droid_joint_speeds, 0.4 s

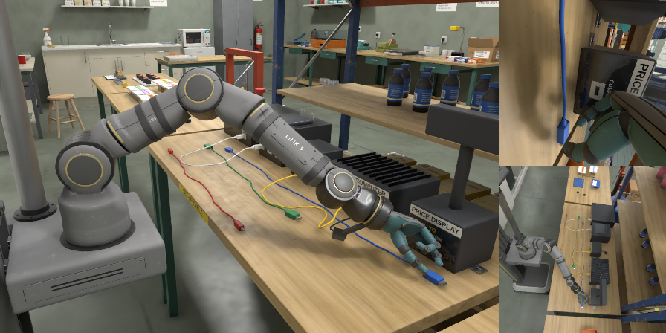R joints 12 56 -32 79 -23 -12 -14, 584 -398 28, 9 -79 -61, 100 9 3, 17, tips 13 19 104, 13 59 105, 5 36 62. Torso joints 512. Base. Camera 20 -793 444, 42 84 -35, 89 -45 0

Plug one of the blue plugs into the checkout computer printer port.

[0.01, 0.06, 0.00, -0.02, 0.04, -0.03, 0.01, 0.89, 0.000, 0.012, 0.000, 0.000, -0.013, 0.000, 0.000, 0.000, 0.000, 0.000, 0.000, 0.000, 0.000]
